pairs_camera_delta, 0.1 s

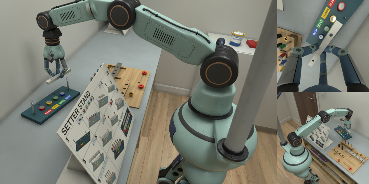R -380 -84 1055, -5 85 53, -93 -24 28, 13, tips 0 -20 147, 8 7 145, -10 8 144. Base. Camera 688, 10 -83 -56

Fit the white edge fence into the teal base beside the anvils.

position x=-32 y=+26 z=-14 rotation rx=+0.3 ry=+1.2 rz=+0.6 grip=-13 thumb thumb_x=+0 thumb_y=+7 thumb_z=-3 index index_x=-5 index_y=-5 index_z=-3 middle middle_x=+2 middle_y=-3 middle_z=-2 | base forward=+0 left=+0 turn_left=+0.0
